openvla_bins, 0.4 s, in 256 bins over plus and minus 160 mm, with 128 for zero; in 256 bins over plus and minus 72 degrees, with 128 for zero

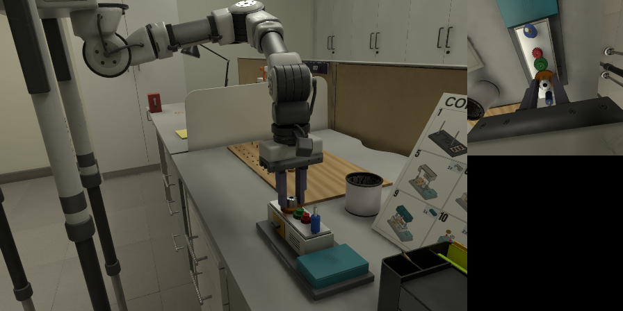R 114 85 641, 7 94 33, -94 17 -28, 27. Base. Camera 382, -7 -94 -32

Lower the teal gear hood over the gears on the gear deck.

128 118 125 128 128 128 84 128 128 128
